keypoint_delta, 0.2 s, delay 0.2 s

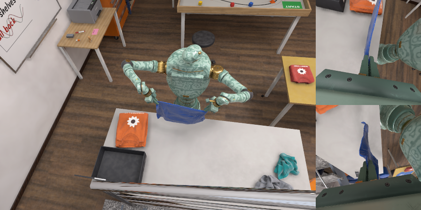R -127 1356 872, 47 87 -12, 23 0 97, 3. L 247 1359 789, -49 87 11, 21 -1 98, 3. Base. Camera 1766, -8 85 53, 100 9 0

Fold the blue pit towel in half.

R507550521504500507501500499 L510546531501501500501501491 B500500500
